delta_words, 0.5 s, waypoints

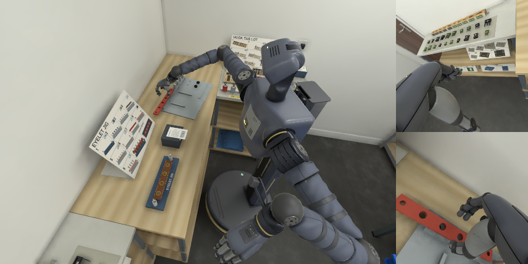R -218 888 1104, 0 100 -1, -95 0 31, 46, tips 15 16 124, 24 77 125, 7 78 126, -10 40 66, -21 39 60. L 125 674 142, 0 100 0, 91 0 42, 96, tips 15 12 123, 21 -106 124, 4 -106 125, -13 -107 122, -28 -104 102. Base. Camera 990, 2 76 65, 100 -2 0

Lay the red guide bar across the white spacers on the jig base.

R left 2 down 23 away 12 cw 1t500500500i500501500m500500500r500500500l501500499 L right 0 B500500500
